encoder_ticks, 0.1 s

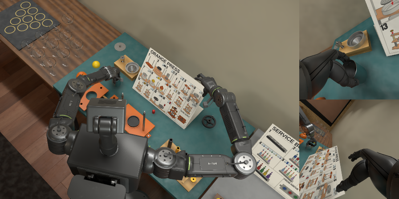R joints 79 84 -74 109 106 -34 -18, 544 -324 376, 35 24 -91, 74 52 42, 81, tips 13 -7 104, 20 86 105, 5 86 105, -9 33 55, -18 32 50. L joints 73 16 -114 41 69 -29 50, 703 163 61, -1 0 -100, -100 1 1, 49, tips 13 -7 105, 20 -68 105, 5 -69 105, -9 -36 47, -19 -35 42. Torso joints 801. Base. Camera -341 -201 1622, 52 7 -85, 21 -98 5
2948,3002,1200,3286,3252,1661,1839,81,13,-7,104,20,86,105,5,86,105,-9,33,55,-18,32,50,2883,2229,756,2519,2828,1720,2615,49,13,-7,105,20,-68,105,5,-69,105,-9,-36,47,-19,-35,42,801,0,0,2048

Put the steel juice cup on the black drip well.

2948,3003,1201,3286,3253,1660,1839,81,13,-8,104,20,86,105,5,86,105,-9,33,56,-18,33,49,2962,2259,717,2652,2793,1682,2696,34,15,-26,103,19,-57,104,5,-60,103,-9,-36,46,-18,-35,42,801,0,0,2048
